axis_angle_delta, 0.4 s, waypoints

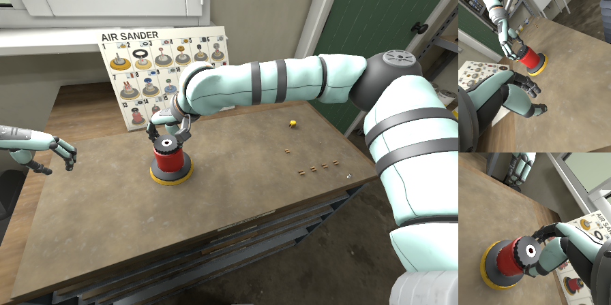R 560 -33 124, 2 2 -100, 70 71 3, 52, tips 4 9 104, 22 74 105, 5 74 105. L 549 199 121, 0 0 -100, -17 99 0, 24, tips 13 -21 105, 20 -58 105, 6 -57 105. Base. Head -21 36. Camera 196 -31 477, 60 -29 -74, -35 -93 8

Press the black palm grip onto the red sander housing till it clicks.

right position: 0.0 0.1 0.1; rotation: 0.31 -0.02 -0.95 0.2; gripper: 5.6; thumb: 0.0 -0.1 0.0; index: 0.0 0.2 0.0; middle: 0.0 0.2 0.0
left position: 0.0 0.0 0.0; rotation: -0.16 -0.81 -0.57 0.3; gripper: 2.3; thumb: 0.0 0.0 0.0; index: 0.0 0.1 0.0; middle: 0.0 0.0 0.0
base: 0.0 0.0 0.0
